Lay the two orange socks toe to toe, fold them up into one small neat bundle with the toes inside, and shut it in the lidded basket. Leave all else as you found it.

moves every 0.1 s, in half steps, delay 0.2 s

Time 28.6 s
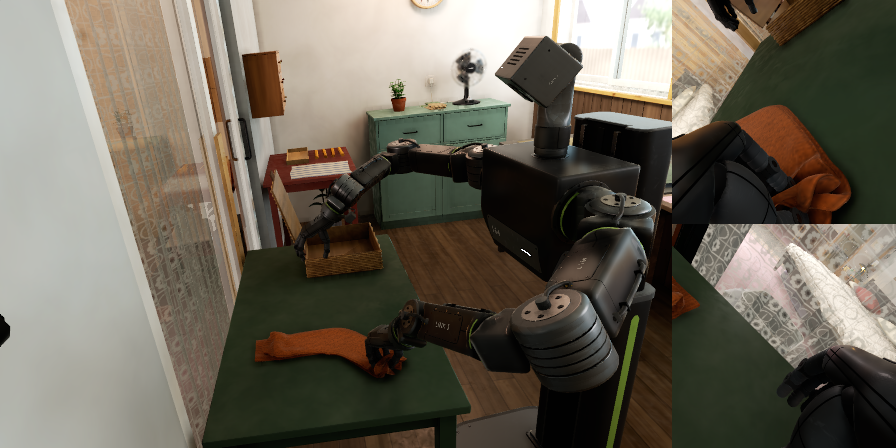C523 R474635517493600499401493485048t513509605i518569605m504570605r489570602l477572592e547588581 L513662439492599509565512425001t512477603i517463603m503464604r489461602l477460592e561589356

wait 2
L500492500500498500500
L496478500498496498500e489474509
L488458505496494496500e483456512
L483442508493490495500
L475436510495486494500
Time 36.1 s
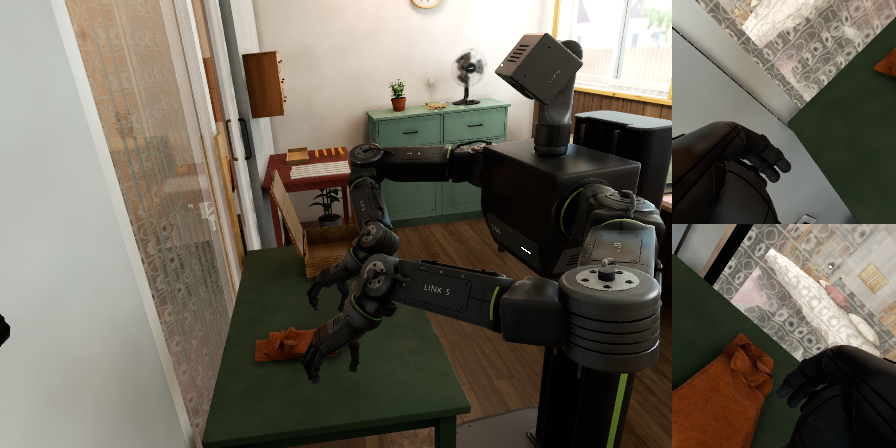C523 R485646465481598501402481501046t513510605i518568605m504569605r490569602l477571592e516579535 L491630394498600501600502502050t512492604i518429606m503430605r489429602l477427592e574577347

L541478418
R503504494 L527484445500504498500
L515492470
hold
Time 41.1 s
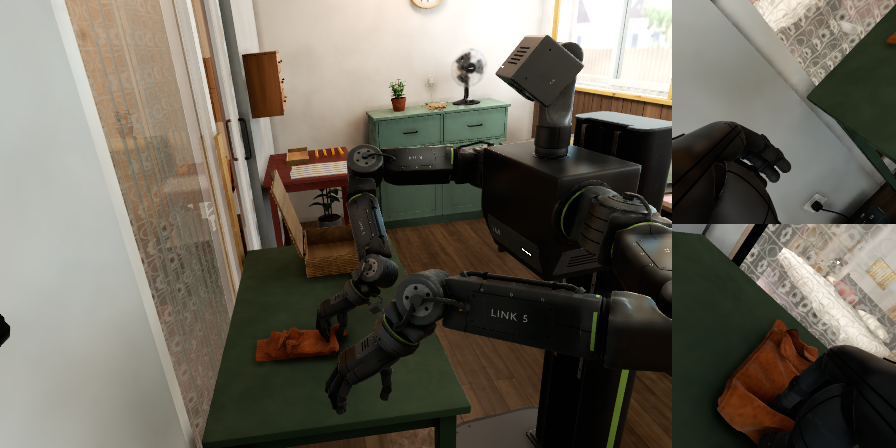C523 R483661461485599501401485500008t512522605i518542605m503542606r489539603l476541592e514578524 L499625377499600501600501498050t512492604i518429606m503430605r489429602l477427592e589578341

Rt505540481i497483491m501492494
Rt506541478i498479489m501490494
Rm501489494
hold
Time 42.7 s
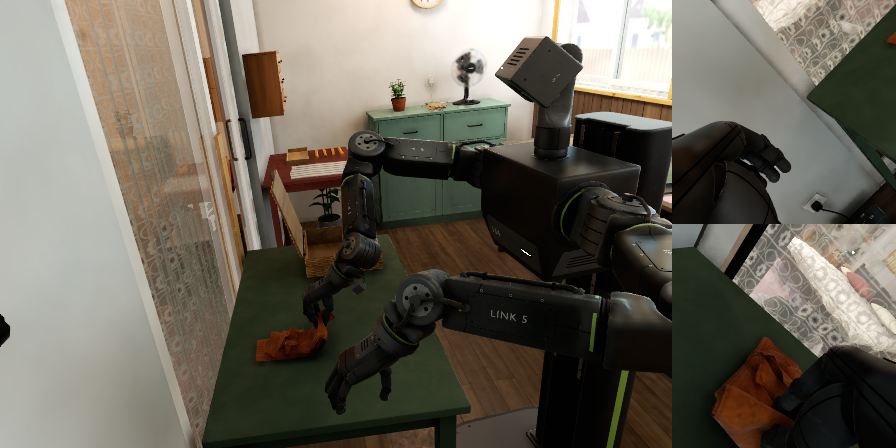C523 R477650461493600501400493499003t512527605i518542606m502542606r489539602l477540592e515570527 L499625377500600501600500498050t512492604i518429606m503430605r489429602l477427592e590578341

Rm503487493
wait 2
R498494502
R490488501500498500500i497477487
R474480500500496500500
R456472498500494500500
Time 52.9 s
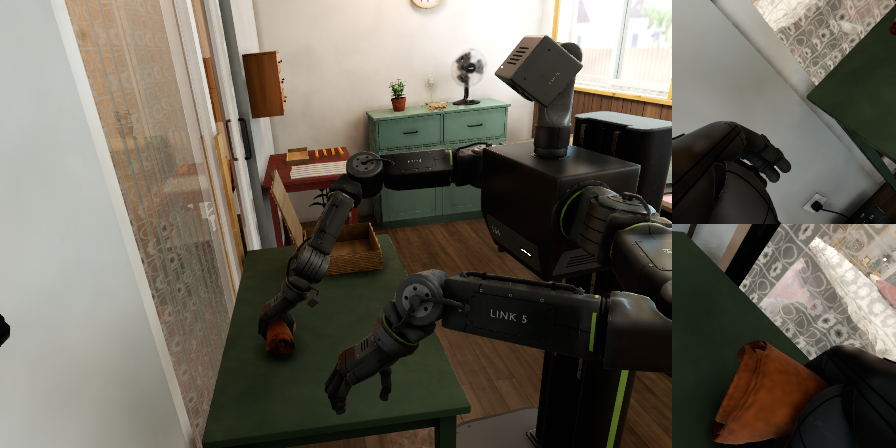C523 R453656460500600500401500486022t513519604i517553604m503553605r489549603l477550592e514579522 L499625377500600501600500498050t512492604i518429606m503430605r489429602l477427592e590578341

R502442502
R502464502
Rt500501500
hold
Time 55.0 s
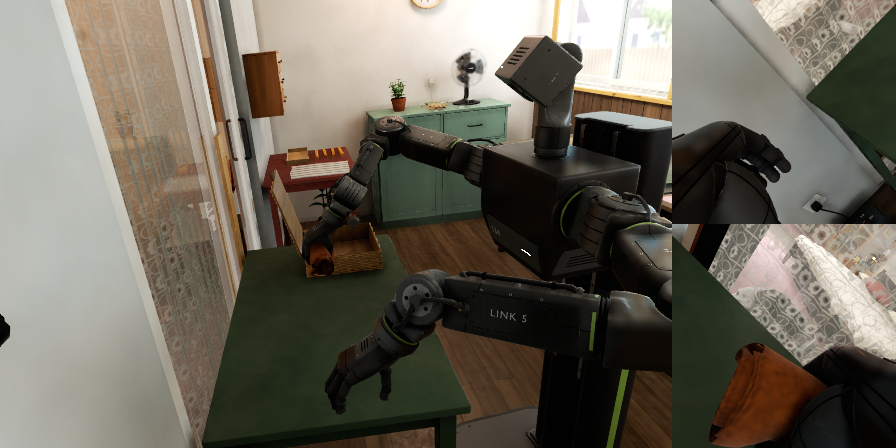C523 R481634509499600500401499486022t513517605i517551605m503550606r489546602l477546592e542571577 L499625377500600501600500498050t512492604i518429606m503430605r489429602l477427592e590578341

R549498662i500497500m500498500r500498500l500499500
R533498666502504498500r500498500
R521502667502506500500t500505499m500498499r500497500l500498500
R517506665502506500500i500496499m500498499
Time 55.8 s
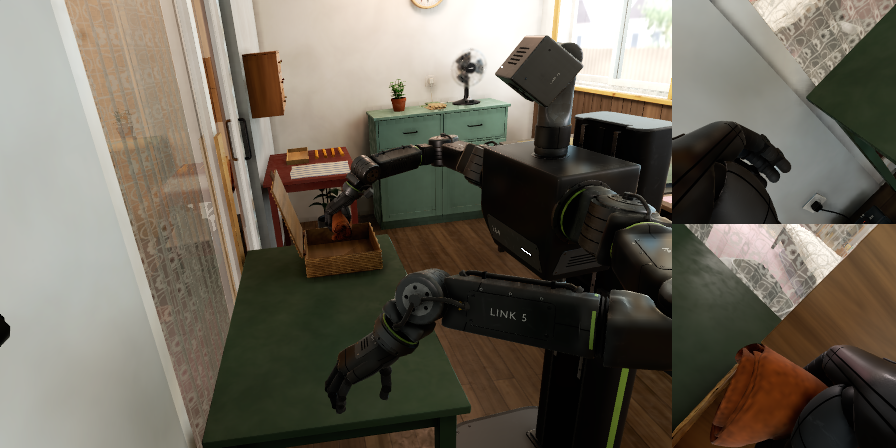C523 R492635558500600500401500490019t513518605i518550606m503548605r489544603l477544592e581590594 L499625377500600500600500498050t512492604i518429606m503430605r489429602l477427592e589578341

R506578546
R504582524
R503580512
R502572504e474480500
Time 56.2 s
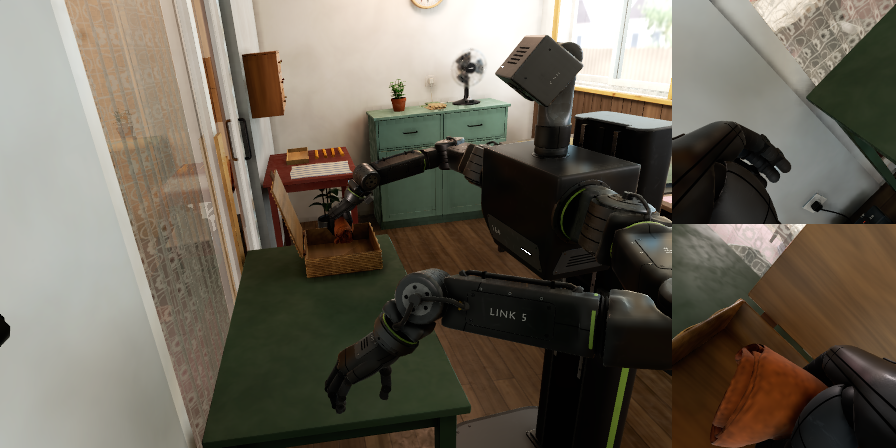C523 R493648571500600501400500490019t513518605i518549606m503548605r489543603l477544592e587592594 L499625377500600500600500498050t512492604i518429606m503430605r489429602l477427592e589578341

R502558502e476480500
R502542500e478482500
R502526500e484490499
hold
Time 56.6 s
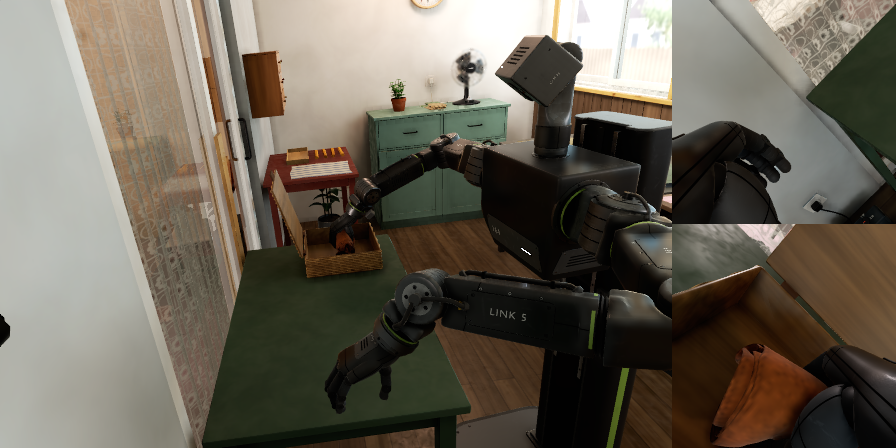C523 R493658571500600501400500490019t513518605i518549606m503548605r489543603l477544592e584590595 L499625377500600500600500498050t512492604i518429606m503430605r489429602l477427592e589578341

hold
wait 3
R502498498
R502498496
hold
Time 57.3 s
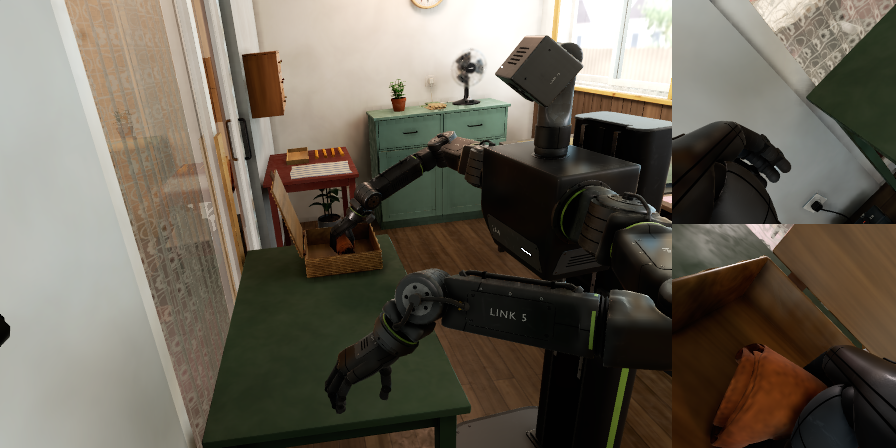C523 R493660571500600501400500490019t513518605i518549606m503548605r489543603l477544592e583589594 L499625377500600500600500498050t512492604i518429606m503430605r489429602l477427592e589578341

hold
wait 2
Rt500504500i500499500m500501500r500501500l500501500
Rt499493501i500512502m500514503r499515503l497512502
R502496500t499477499i500528501m500529502r498533503l496532499
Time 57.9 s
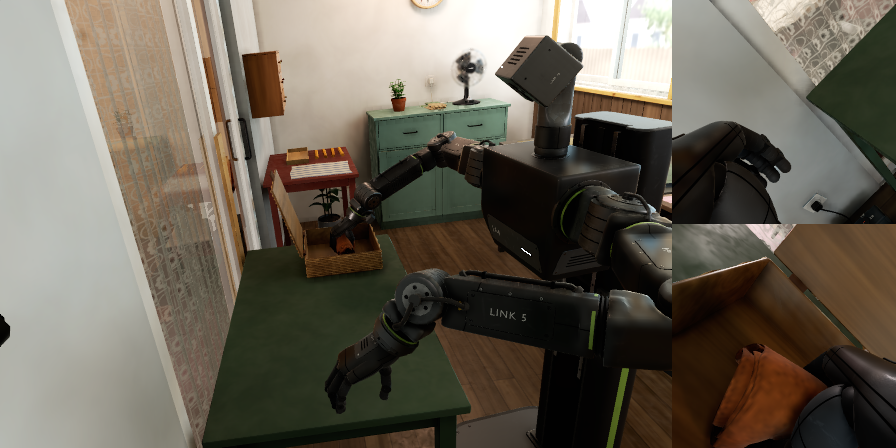C523 R493660571500600501400500490019t513518605i518549606m503548605r489543603l477544592e583589594 L499625377500600500600500498050t512492604i518429606m503430605r489429602l477427592e589578341

Rt500471496i500538496m500537498r500540499l499539493
Rt500475495i500531494r501534495l502528492
Rt500488497i500516495m500517496r502519495
Rt502496499r501508497l502508495
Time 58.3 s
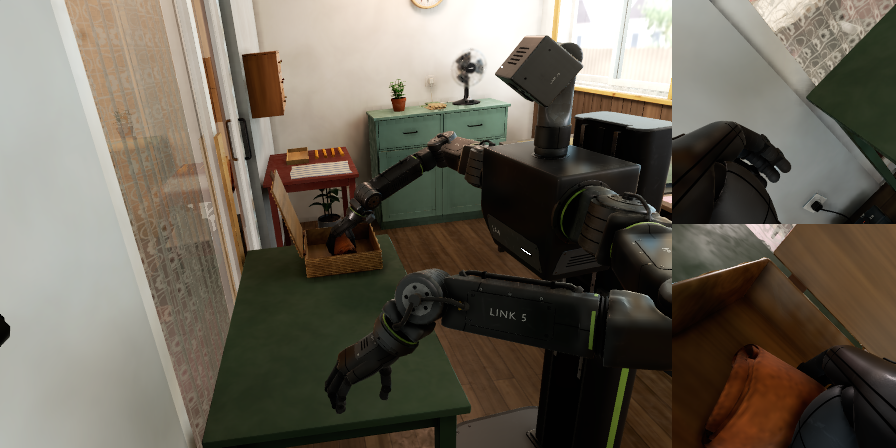C523 R493660571500600501400500490077t513493603i518583606m503582607r488580605l473579590e583589594 L499625377500600500600500498050t512492604i518429606m503430605r489429602l477427592e589578341

Rt501500500
Rl501504498
R502494500t499500500
R502486500
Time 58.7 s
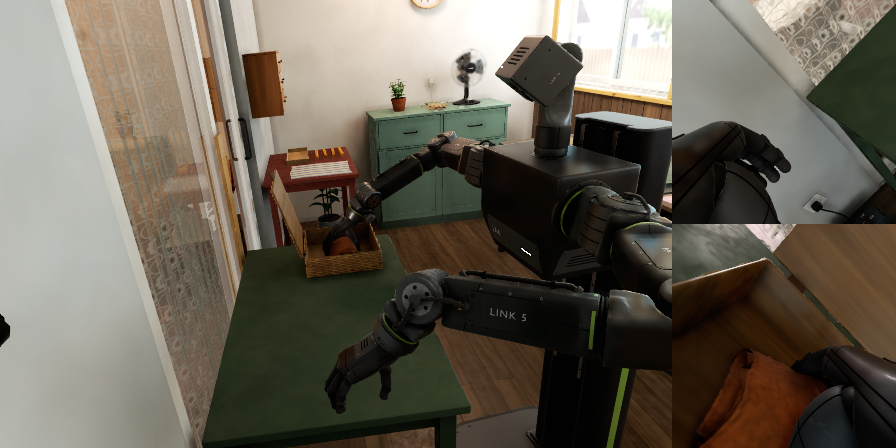C523 R493660571500600501400500490081t514486602i518593602m503593604r489593601l476590583e583589594 L499625377500600500600500498050t512492604i518429606m503430605r489429602l477427592e589578341

R502472500
R502454500
R502434498
R502416498
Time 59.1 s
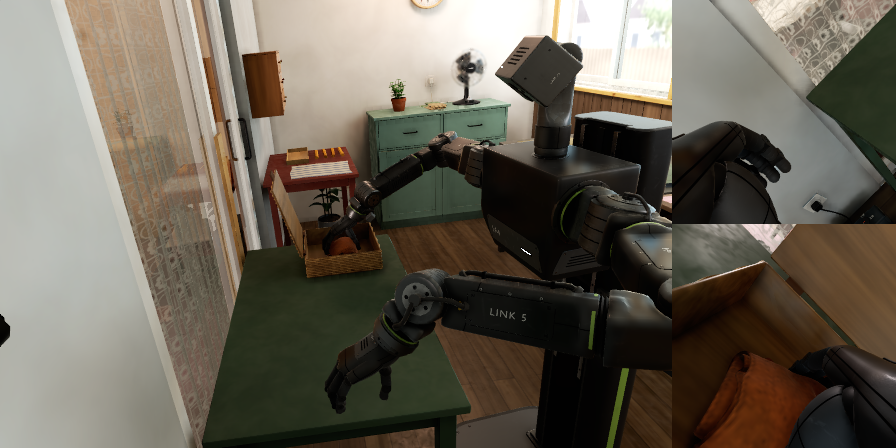C523 R493658571500600501400500490081t513486601i518593602m503593604r489593601l476591583e583589595 L499625377500600500600500498050t512492604i518429606m503430605r489429602l477427592e589578341

R500402498
R498396498498500504500
R488390497499500510500e512506501
R478386496498500520500
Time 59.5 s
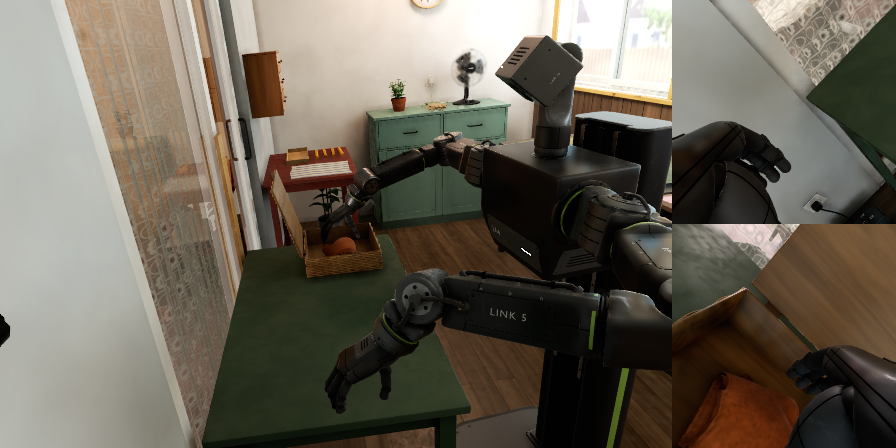C523 R492644571499600501400500490081t513486601i518593602m503593604r489593601l476591583e587589595 L499625377500600500600500498050t512492604i518429606m503430605r489429602l477427592e589578341

R463380493497500530500
R453378490495500539500
R443376489496500545500
R439376489496500549500
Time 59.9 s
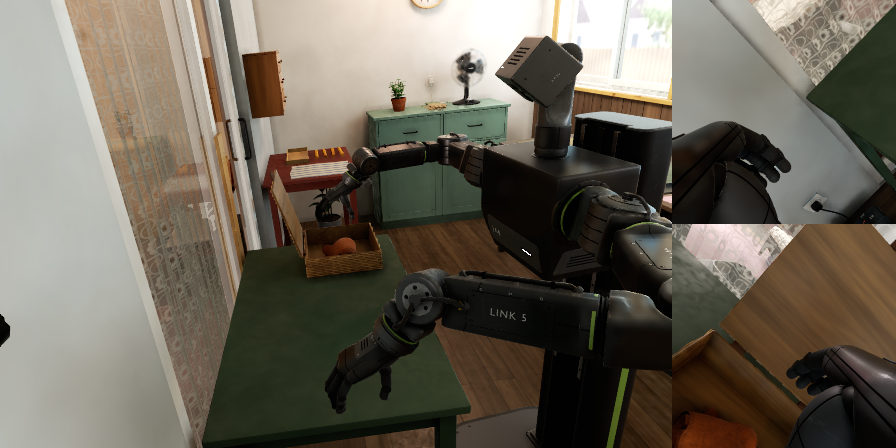C523 R488625570488599499401488490081t513486601i518593602m503593604r489593601l476591583e588589595 L499625377500600500600500498050t512492604i518429606m503430605r489429602l477427592e589578341

R437376488495500551500
R435378488494500549500
R433386488496500545500
R429402488497500536500
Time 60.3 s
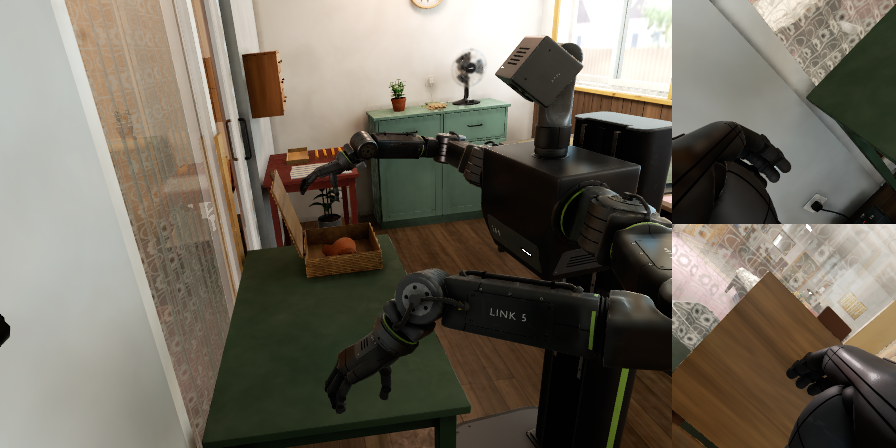C523 R478607569465594497407465491081t513486601i518593602m503593604r489593601l476591583e585588595 L499625377500600500600500498050t512492604i518429606m503430605r489429602l477427592e589578341

R431424490498500526500
R437444492499500516500
R451464494
R465478495
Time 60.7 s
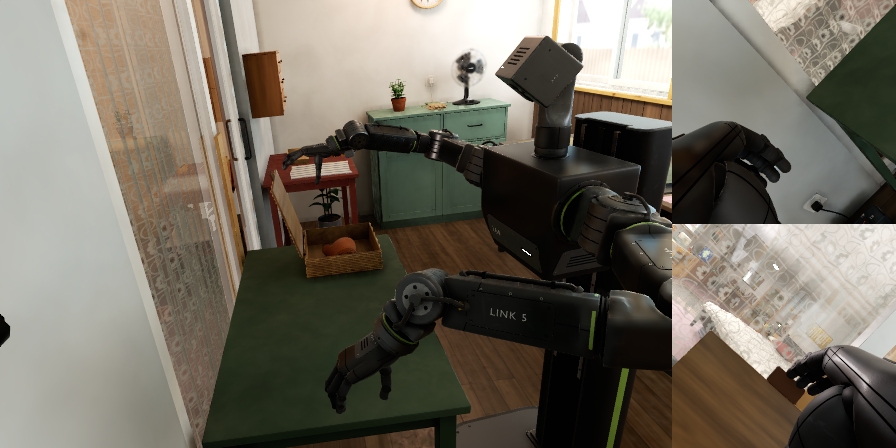C523 R464589566445583495417445492081t513486601i518593602m503593604r489593601l476591583e575584594 L499625377500600500600500498050t512492604i518429606m503430605r489429602l477427592e589578341

hold
R494494499
hold
hold
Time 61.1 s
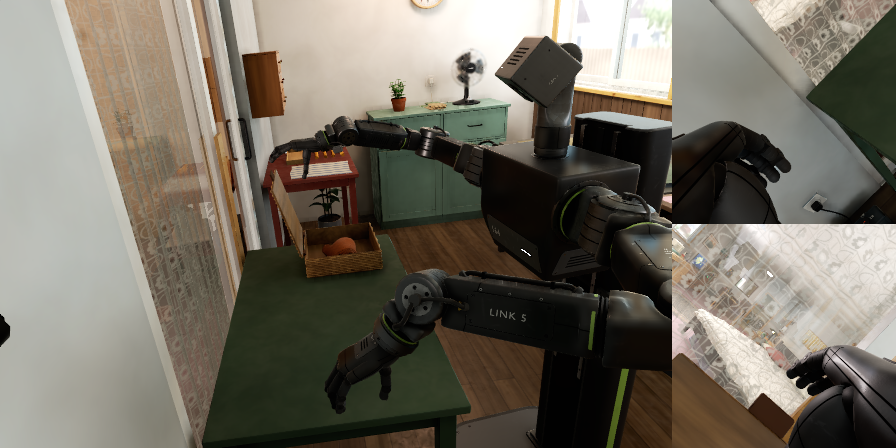C523 R458585566443582495418443492081t513486601i518593602m503593604r489593601l476591583e571582593 L499625377500600500600500498050t512492604i518429606m503430605r489429602l477427592e589578341

hold
R496502498t500505502i500498502m500496502r500495501l500495503
R490506499t500510503i500492504m500491502r500489501l500490506
R478510498t500512502i500488503m500488501r500488501l500490505
R470514497t500509501i500488501m500488500r500489501
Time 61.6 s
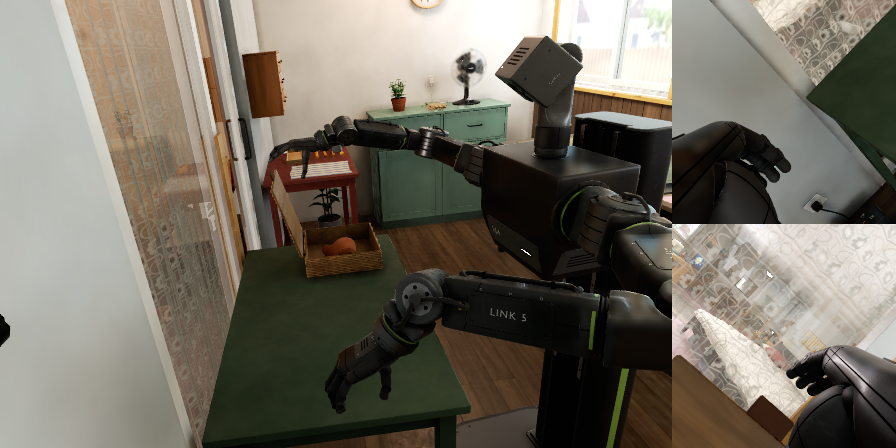C523 R457585566443582495418443492081t513488603i518592603m503591605r489590601l476588585e570582592 L499625377500600500600500498050t512492604i518429606m503430605r489429602l477427592e589578341

R468522497t500504500i500490500m500494500l501494503
R474528496i500496500m500495500r500495500
R490534499t500505500i500497500m500496500
R508536499t500506501i500497500m500499500
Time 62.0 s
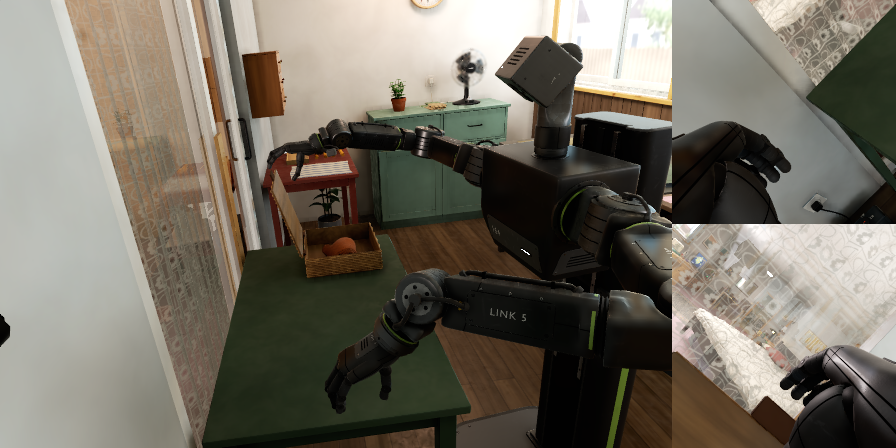C523 R452588565443582495418443492066t513499604i518577605m503578605r489577603l477578590e566581591 L499625377500600500600500498050t512492604i518429606m503430605r489429602l477427592e589578341

R530530501t500503500i500499500m500499500
R551520503t500504500i500498500m500498500
R569508506t500510500i500494500m500496500r500494500l500497501
R581504507t499500500i500499500m501500500r501500500l500499501e568530514 Le498500498
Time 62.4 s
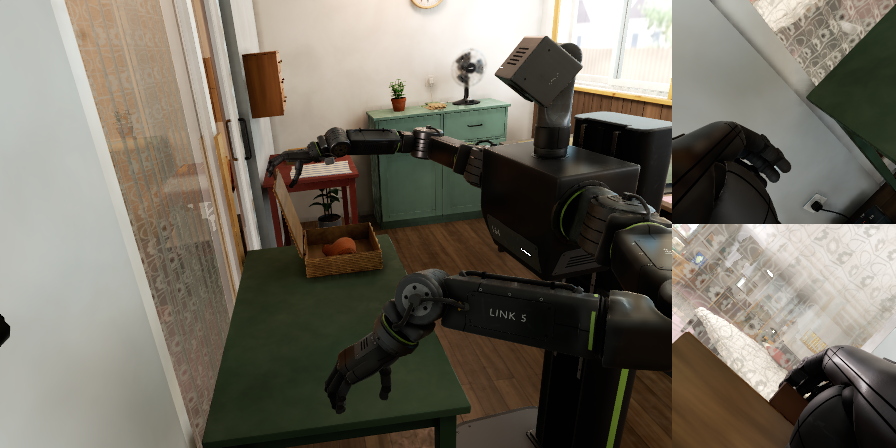C523 R453594565443582496418443492059t513504605i518575605m503575605r489575602l477577591e570583592 L499625377500600500600500498050t512492604i518429606m503430605r489429602l477427592e589578341

R591506508t500497500i500502500m500501500r500501500
R595510509498500498500
R599518511498500496500r500501500l500497501
R601520511498500496500t500499500
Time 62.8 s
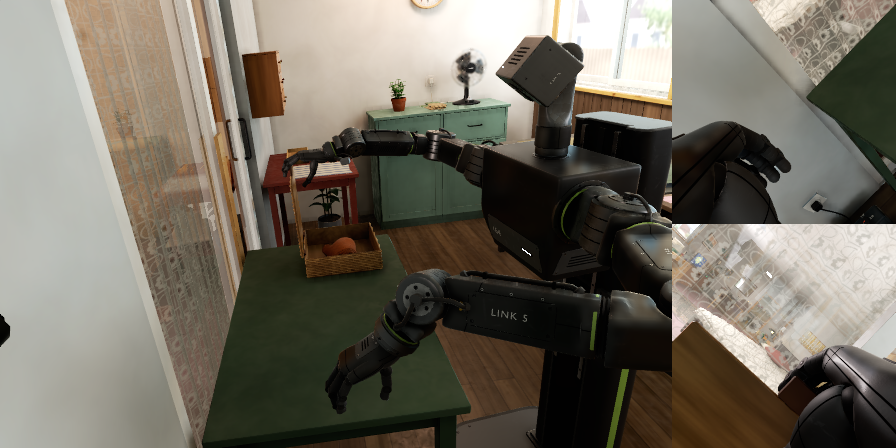C523 R465594566442581496419442492055t512506605i518574605m504574605r490574602l477579590e579586594 L499625377499600501600501498050t512492604i518429606m503430605r489429602l477427592e589578341

R606528513500500496500l499501500e602544493
R606540515500500496500l499502499
R600556515500500496500
R594570514
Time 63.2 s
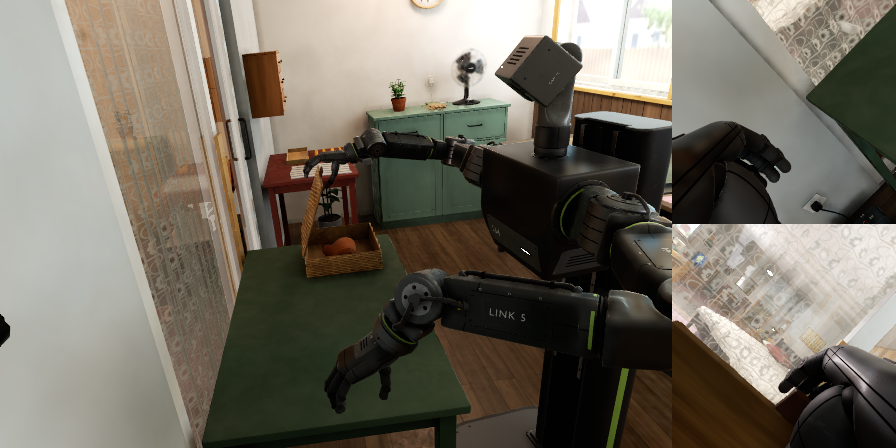C523 R483598569443582496418443493058t513504605i518575605m503574605r490575602l477575592e599595594 L499625377500600500600500498050t512492604i518429606m503430605r489429602l477427592e589578341

R585580510500498496500e598528469
R579584509
R573586507
R569586506500500496500
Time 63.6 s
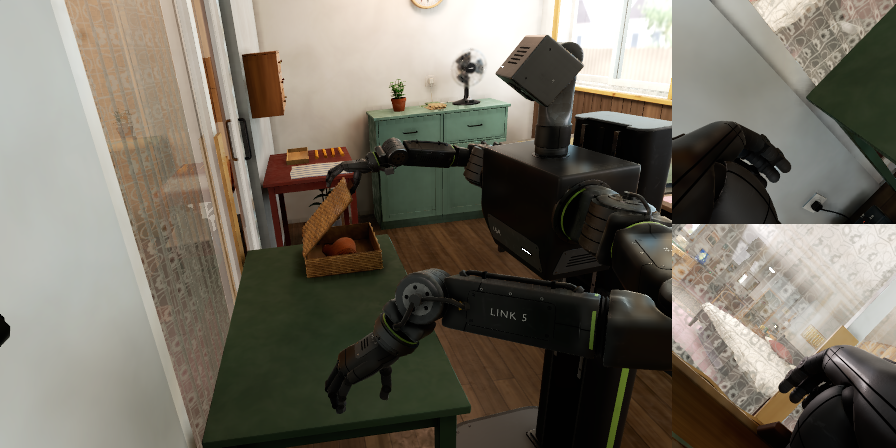C523 R498610571445583496417445492058t513504605i518575605m503574605r490575602l478573592e616600589 L499625377500600500600500498050t512492604i518429606m503430605r489429602l477427592e589578341

R561584505
R554580503e554502471
R547574504e542504474
R540570502
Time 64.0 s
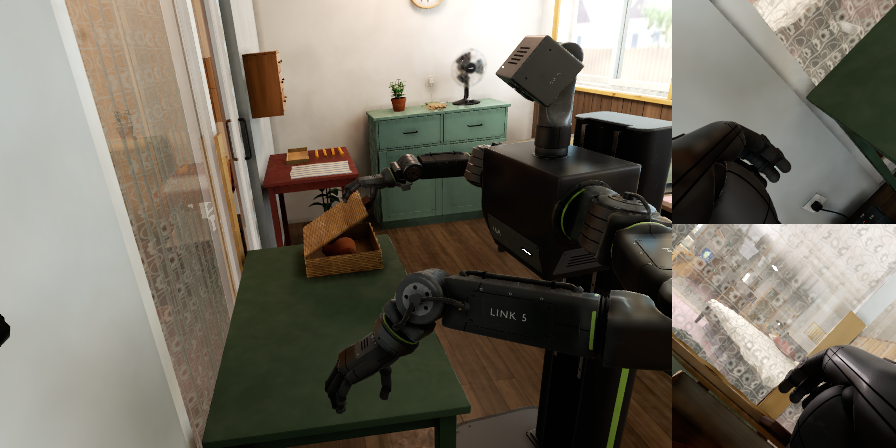C523 R509624572446584496416446492058t513504605i518575605m503574605r490575602l478573592e627601583 L499625377500600500600500498050t512492604i518429606m503430605r489429602l477427592e589578341

R532564503500500498500
R524560502t500501500
R516556503
R512552501
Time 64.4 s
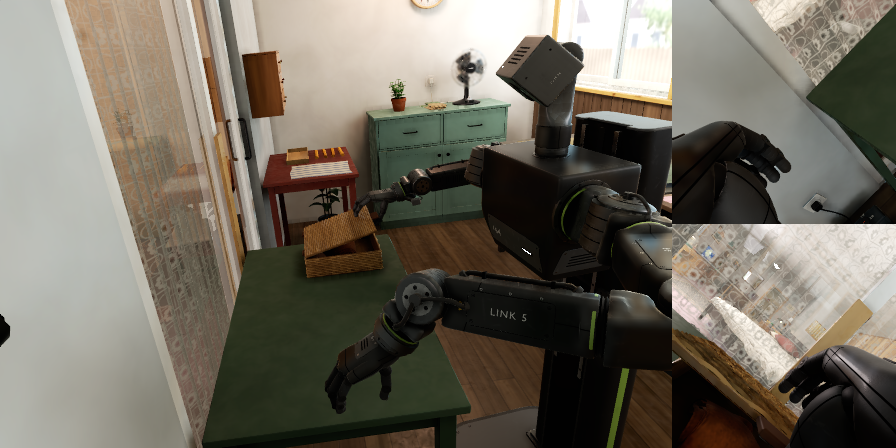C523 R515636573446584496416446493058t513504605i518575605m503574605r490575602l478573592e632602580 L499625377500600500600500498050t512492604i518429606m503430605r489429602l477427592e589578341

R508548501
R506542499
R504534500
R504524500
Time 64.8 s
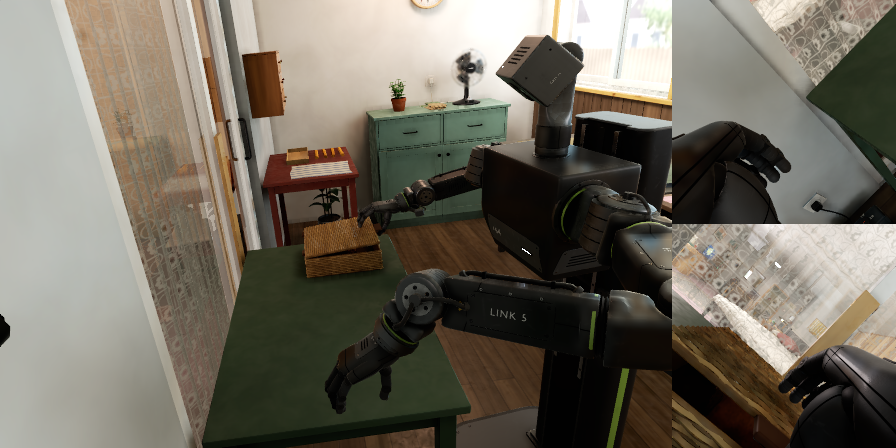C523 R517644573446584496416446493058t513504605i518575605m503574605r490575602l478573592e632603580 L499625377500600500600500498050t512492604i518429606m503430605r489429602l477427592e589578341

hold
hold
hold
R502500502
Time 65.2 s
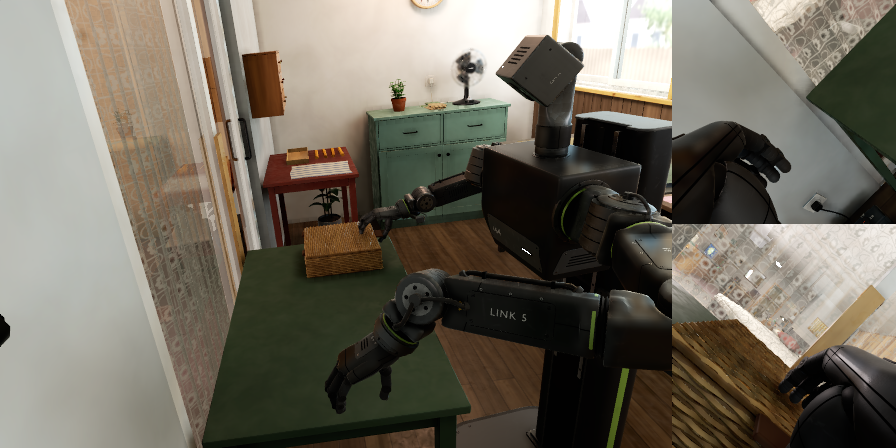C523 R517648573447584496416446493058t513504605i518575605m503574605r490575602l478573592e632605579 L499625377500600500600500498050t512492604i518429606m503430605r489429602l477427592e589578341

hold
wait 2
R508498499
R516498501
R526492502500500498500
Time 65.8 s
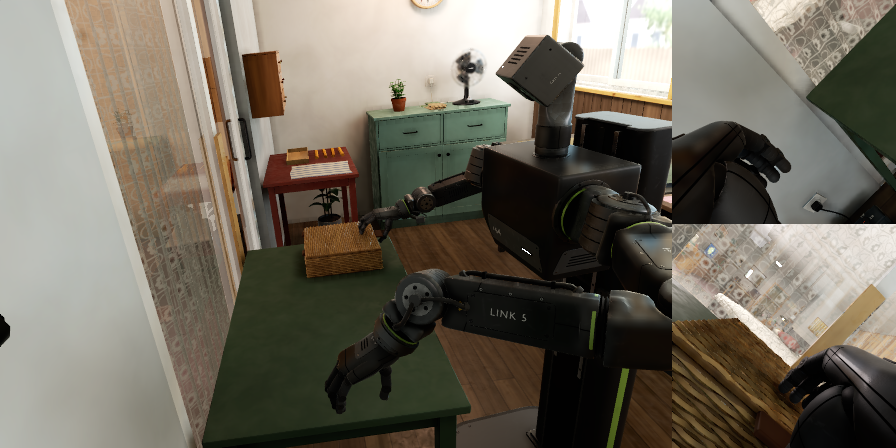C523 R517649573447585496416447493058t513504605i518575605m503574605r490575602l478573592e632604580 L499625377500600500600500498050t512492604i518429606m503430605r489429602l477427592e589578341

R534482503
R538462503501500494500
R538442503501500492500
R532418503501500488500
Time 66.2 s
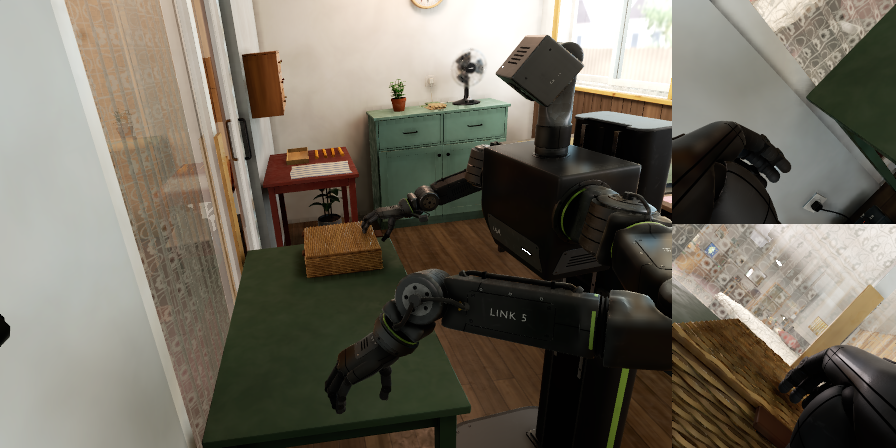C523 R522647573448585496415447493058t513504605i518575605m503574605r490575602l478573592e635597579 L499625377500600500600500498050t512492604i518429606m503430605r489429602l477427592e589578341

R524400502501500486500
R518398500501500486500
R514406499501498486500
R510426499501498490500e452322480
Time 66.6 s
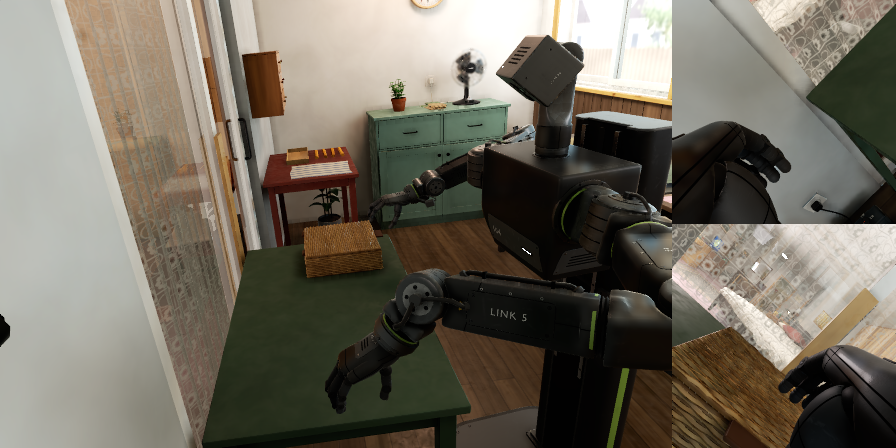C523 R527634574454589497412453493058t513504605i518575605m503574605r490575602l478573592e636576579 L499625377500600500600500498050t512492604i518429606m503430605r489429602l477427592e589578341

R506448497e446352477
R502470498500500498500e464416481
hold
R502496500500500500500
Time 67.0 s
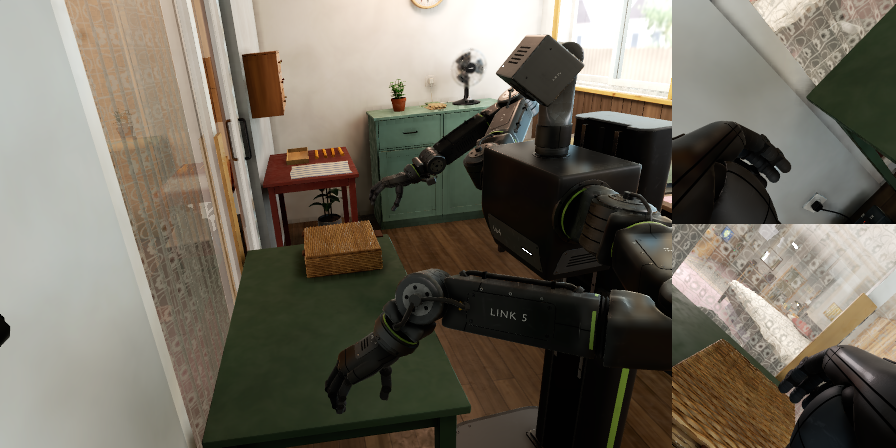C523 R528623574459591497409459492058t513504605i518575605m503575605r490575602l478573592e630554577 L499625377500600500600500498050t512492604i518429606m503430605r489429602l477427592e589578341

hold
R502500500
hold
hold
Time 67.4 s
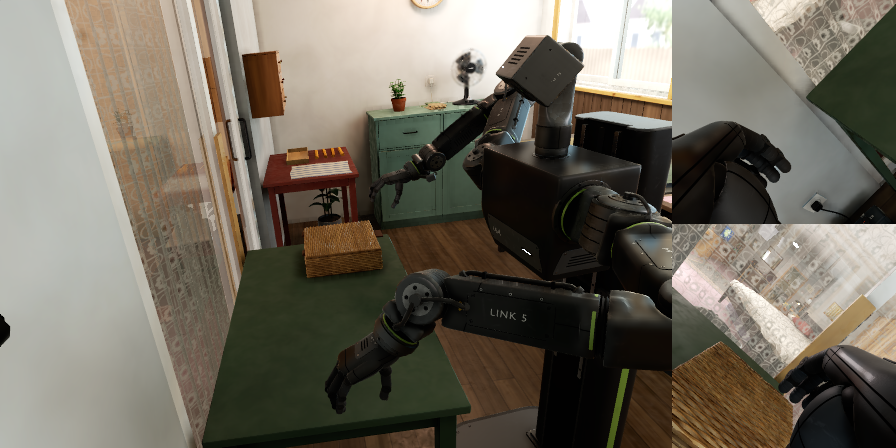C523 R528621574459591497409459492058t513504605i518575605m503575605r490575602l478573592e628548576 L499625377500600500600500498050t512492604i518429606m503430605r489429602l477427592e589578341

hold
hold
hold
hold
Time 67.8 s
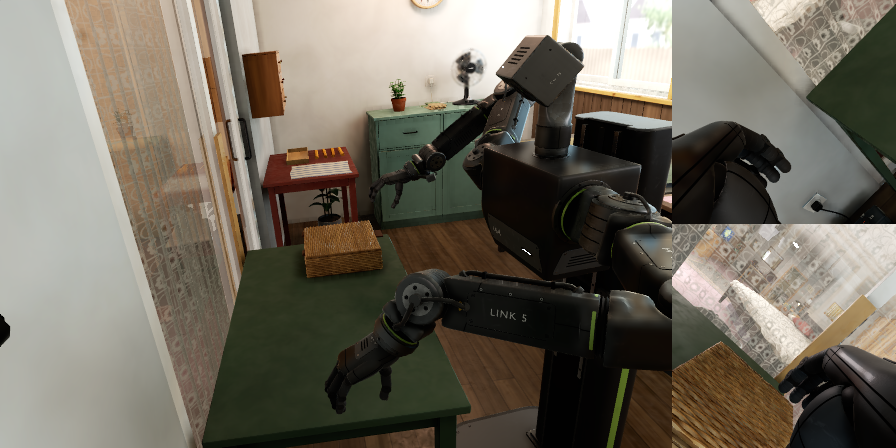C523 R528621574459591497409459492058t513504605i518575605m503575605r490575602l478573592e628548576 L499625377500600500600500498050t512492604i518429606m503430605r489429602l477427592e589578341

hold
hold
hold
hold
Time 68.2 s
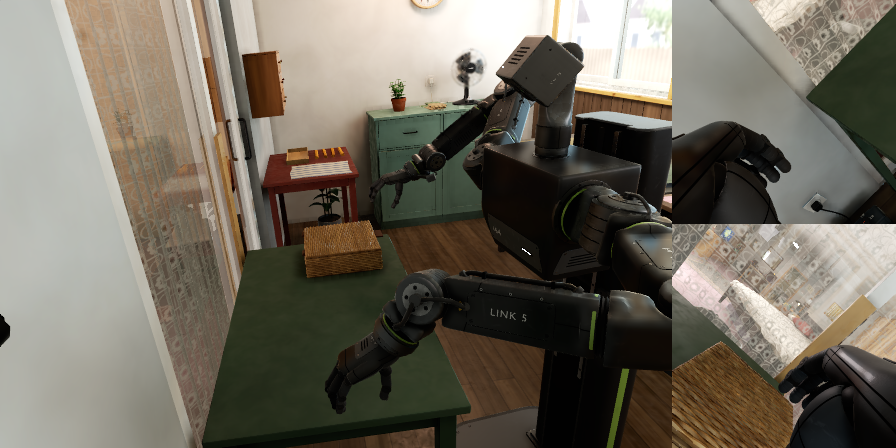C523 R528621574459591497409459492058t513504605i518575605m503575605r490575602l478573592e628548576 L499625377500600500600500498050t512492604i518429606m503430605r489429602l477427592e589578341

done
